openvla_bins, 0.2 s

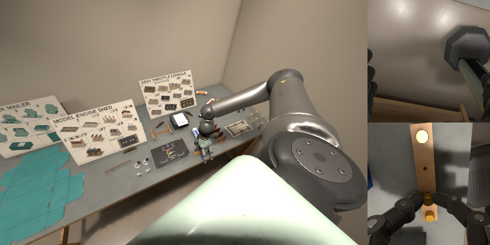R 115 170 780, 2 65 76, 42 68 -60, 9, tips 0 -15 144, 23 80 144, 0 11 146, -23 79 144. L -548 332 177, 0 66 75, 82 -43 37, 126, tips 0 76 145, 23 -74 147, 0 -74 147, -23 -74 147. Base. Head -34 49. Camera 737, 0 -66 -75

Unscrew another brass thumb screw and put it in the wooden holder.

129 129 129 128 128 128 0 128 128 128 128 128 128 128 128 128 128 128 128 128 128 128 128 128 128 255 128 128 128 128 128 128 128 128 128 128 128 128 128 128 128 128 128
